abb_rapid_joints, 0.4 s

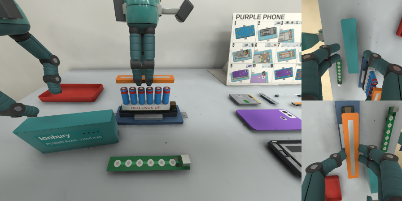R joints 105 36 -80 100 -85 83 85, 413 15 134, -7 1 -100, -100 -2 7, 18, tips 0 -17 145, 12 18 146, -12 18 146. L joints 107 75 -92 137 -87 73 83, 329 188 137, -5 0 -100, 100 1 -5, 45, tips 0 32 145, 12 -31 147, -12 -31 147. Torso joints 444. Base. Head 0 38. Camera 191 0 236, 79 0 -62, 0 -100 0
T_ROB_R: MoveAbsJ [104.9,35.7,-80.0,100.1,-85.1,82.7,85.2], vmax, fine, tool0;
T_ROB_R: g_MoveTo 18.5;
T_ROB_R: Set_thumb [0.0,-17.3,144.8];
T_ROB_R: Set_index [11.5,18.3,146.2];
T_ROB_R: Set_middle [-11.5,18.3,146.1];
T_ROB_L: MoveAbsJ [106.7,75.4,-92.1,136.7,-86.6,72.6,83.0], vmax, fine, tool0;
T_ROB_L: g_MoveTo 45.4;
T_ROB_L: Set_thumb [0.0,31.9,145.2];
T_ROB_L: Set_index [11.5,-30.5,146.9];
T_ROB_L: Set_middle [-11.5,-30.6,146.8];
Set_torso [443.7];
Set_base [0.0,0.0,0.0];
Set_head [-0.1,38.1];

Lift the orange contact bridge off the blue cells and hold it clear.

T_ROB_R: MoveAbsJ [104.5,46.9,-78.0,110.4,-83.5,84.0,84.7], vmax, fine, tool0;
T_ROB_R: g_MoveTo 3.8;
T_ROB_R: Set_thumb [0.0,13.5,127.7];
T_ROB_R: Set_index [11.5,-5.2,135.8];
T_ROB_R: Set_middle [-11.5,-5.2,135.8];
T_ROB_L: g_MoveTo 46.1;
T_ROB_L: Set_thumb [0.0,32.8,145.2];
T_ROB_L: Set_index [11.5,-30.6,146.8];
T_ROB_L: Set_middle [-11.5,-30.5,146.7];
Set_base [-0.2,0.0,0.0];
